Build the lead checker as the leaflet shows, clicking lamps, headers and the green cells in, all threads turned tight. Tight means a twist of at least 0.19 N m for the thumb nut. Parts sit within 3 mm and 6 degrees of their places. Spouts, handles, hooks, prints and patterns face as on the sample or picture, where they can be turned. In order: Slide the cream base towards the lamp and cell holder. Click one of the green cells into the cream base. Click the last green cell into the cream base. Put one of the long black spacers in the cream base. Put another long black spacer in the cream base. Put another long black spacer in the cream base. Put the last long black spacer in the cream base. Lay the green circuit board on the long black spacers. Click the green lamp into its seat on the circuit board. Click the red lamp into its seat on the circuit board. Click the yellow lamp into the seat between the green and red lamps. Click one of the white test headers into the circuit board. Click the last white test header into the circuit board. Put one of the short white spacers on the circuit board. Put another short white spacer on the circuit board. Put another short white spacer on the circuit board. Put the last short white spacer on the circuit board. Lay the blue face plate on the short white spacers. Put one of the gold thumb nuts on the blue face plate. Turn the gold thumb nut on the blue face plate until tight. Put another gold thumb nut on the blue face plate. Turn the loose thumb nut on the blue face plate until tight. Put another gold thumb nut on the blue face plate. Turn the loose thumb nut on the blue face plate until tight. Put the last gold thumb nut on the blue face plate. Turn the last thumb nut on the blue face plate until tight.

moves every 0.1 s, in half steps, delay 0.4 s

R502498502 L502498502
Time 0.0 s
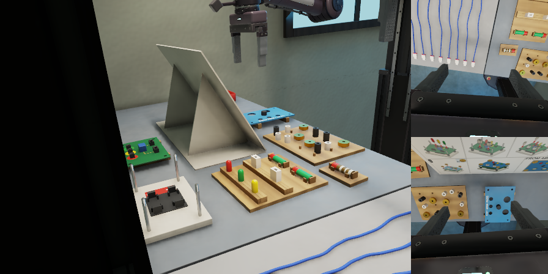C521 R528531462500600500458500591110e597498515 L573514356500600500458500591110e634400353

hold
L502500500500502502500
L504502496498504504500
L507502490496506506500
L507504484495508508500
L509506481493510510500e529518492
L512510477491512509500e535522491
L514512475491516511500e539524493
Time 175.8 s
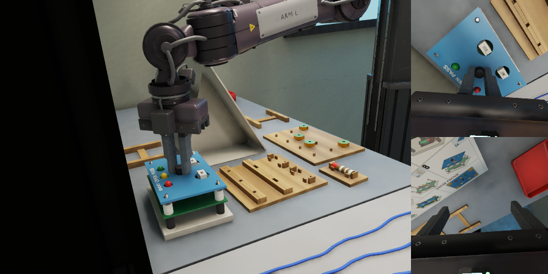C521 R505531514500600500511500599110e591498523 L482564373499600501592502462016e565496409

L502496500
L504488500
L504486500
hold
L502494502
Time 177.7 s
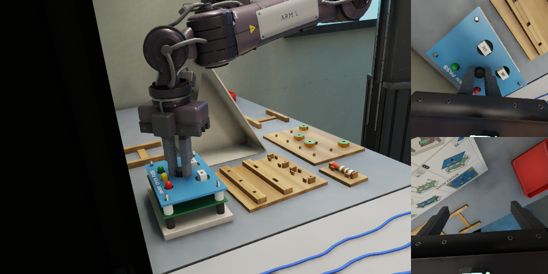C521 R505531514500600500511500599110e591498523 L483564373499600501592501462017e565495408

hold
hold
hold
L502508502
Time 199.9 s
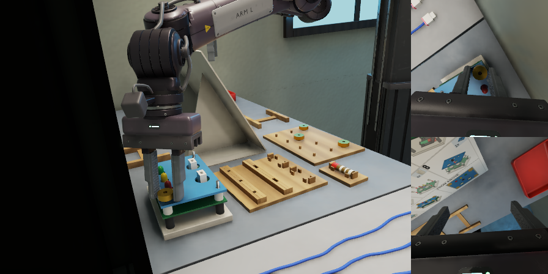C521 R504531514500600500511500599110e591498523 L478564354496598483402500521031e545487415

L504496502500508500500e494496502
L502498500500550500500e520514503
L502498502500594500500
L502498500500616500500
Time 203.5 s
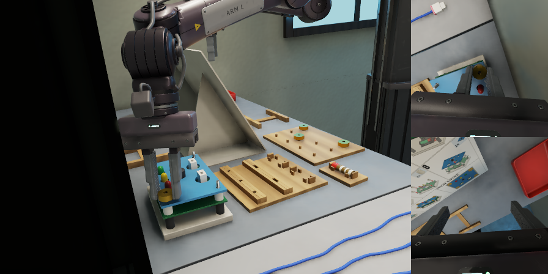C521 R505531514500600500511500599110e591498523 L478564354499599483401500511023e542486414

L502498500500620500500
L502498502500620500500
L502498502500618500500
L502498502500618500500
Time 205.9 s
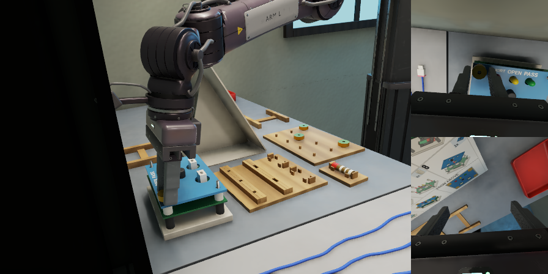C521 R504531514500600500511500599110e591498523 L478564354485599492453500588031e555493414

hold
L506498502500498500500
hold
hold
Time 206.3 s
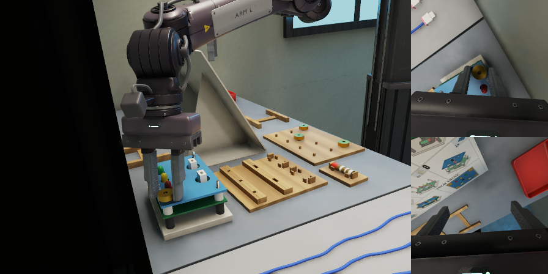C521 R504531514500600500511500599110e591498523 L478564354496598483402500521031e545487415

hold
hold
L504498500500550500500
L502498500500600500500
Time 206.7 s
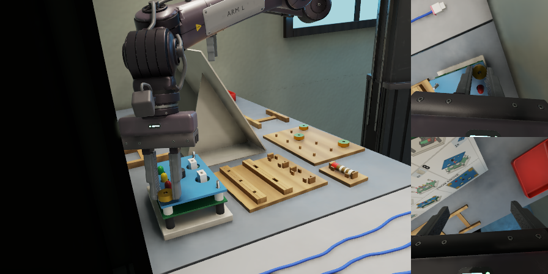C521 R504531514500600500511500599110e591498523 L478564354498598482401500511023e543486415

L502498500500618500500
L502498500500620498500
L502498502500618498500
L502496502500618500500
L502496502500620500500
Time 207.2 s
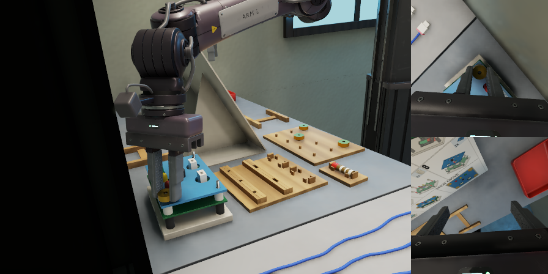C521 R505531514500600500511500599110e591498523 L478564354490598485416500555023e549490415

L502496502498622500500
L502496502498622500500
L504496502500612500510
L504496504500568500508
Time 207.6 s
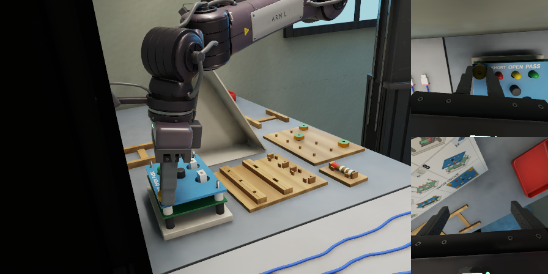C521 R504531514500600500511500599110e591498523 L478565354483598499490500599023e556493412

L504496504498524500500
hold
hold
hold
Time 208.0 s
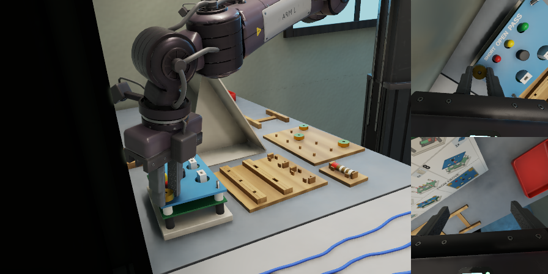C521 R504531514500600500511500599110e591498523 L478565354487598512567500574023e555491403

L502498500500490500500
L502500498500450500500
L502498500500406500500e507512541
L502498504500386500500
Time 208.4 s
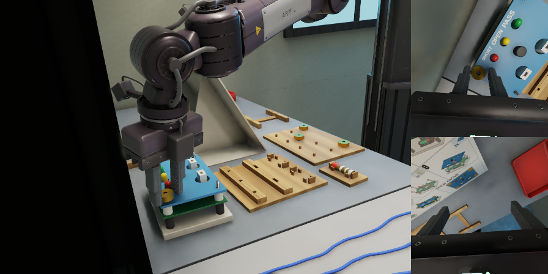C521 R505531514500600500511500599110e591498523 L478564354488599512571500571031e554491402

L502496504498382500500
L502496502498382500500
L502498502498384500500
L502498500500384500500
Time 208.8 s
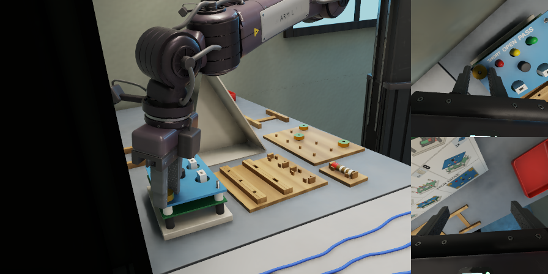C521 R504531513500600500511500599110e591498523 L478565354484599506529499596031e556492407

L502498500500384500500e451478508
L502498500498384500500
L504498504498392500469
L504496502500432500500
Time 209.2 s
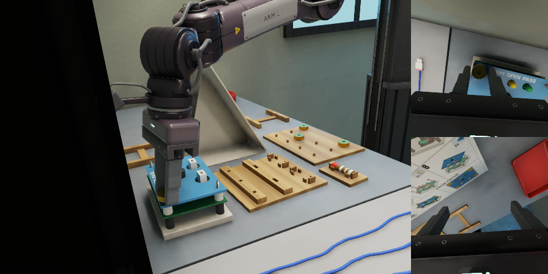C521 R505531514500600500511500599110e591498523 L478564354486599490443500582031e555493413

hold
hold
hold
L504496502500500500500
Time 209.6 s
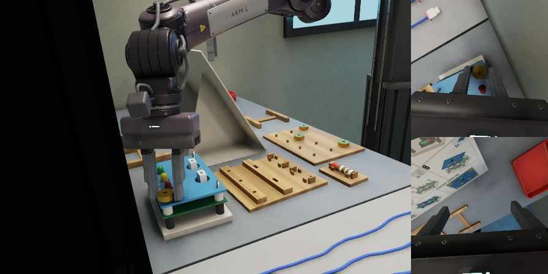C521 R504532514500600500511500599110e591498523 L478565354497598483401500515031e544487415

L504496502500508500500
L504498502500550500500
L504498502500594500500
L504498502500614500500
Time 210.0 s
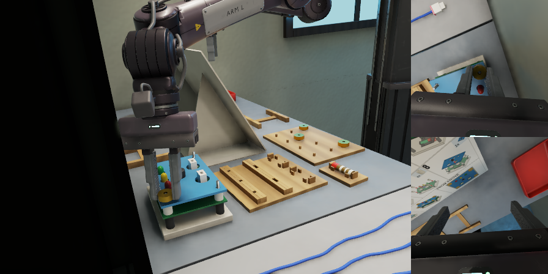C521 R504531514500600500511500599110e591498523 L478564354498598483401500511023e543486415

L504498502500620500500
L504496502500620500500
L504496502500620498500
L504496502498618498500
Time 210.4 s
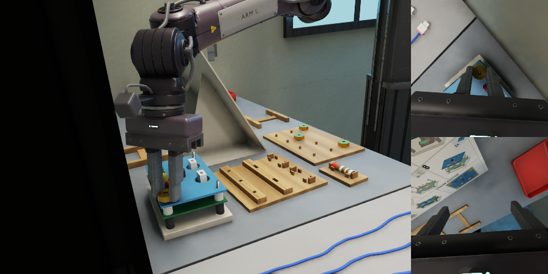C521 R504531514500600500511500599110e591498523 L478564354490598486416500555023e548490415

L504496502498620500500
L504496502500620500500
L504496502500612500510
L504496504500570500508
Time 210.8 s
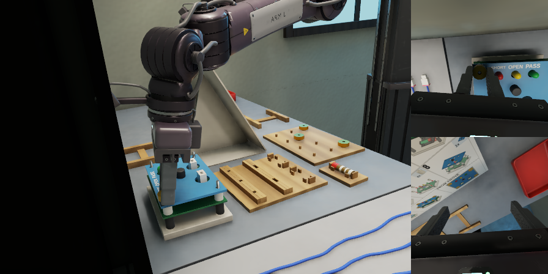C521 R504531514500600500511500599110e591498523 L478565354483599499491500600023e556493412

hold
L504496502498504500500
L504498502498494500500
L502498502500452500500
